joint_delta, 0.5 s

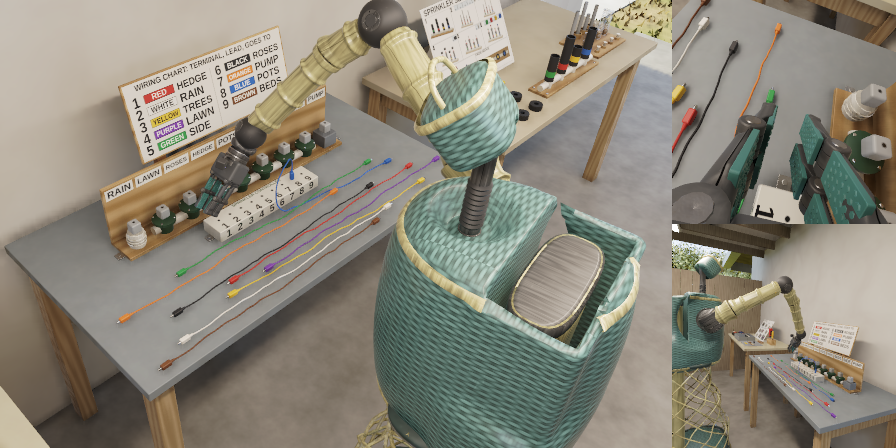R joints 126 18 18 96 36 -34 63, 808 -73 154, 9 69 -72, 99 -13 0, 25. Torso joints 682. Base. Camera -266 944 1355, 41 -64 -65, -82 -58 5

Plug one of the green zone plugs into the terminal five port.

R314624715526691617244503
